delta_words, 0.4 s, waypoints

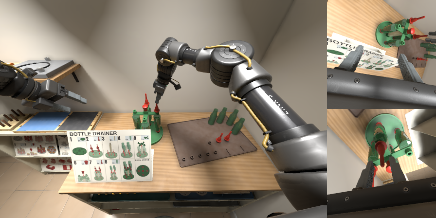R -32 385 543, -24 97 7, -24 0 -97, 34. L -356 278 352, 30 82 49, 90 -41 13, 76. Base. Head -9 40. Camera 713, 0 65 76, 100 0 0

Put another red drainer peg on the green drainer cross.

R right 72 up 18 near 19 tipaway 2 ccw 9 tipright 7 L right 0 B500500500
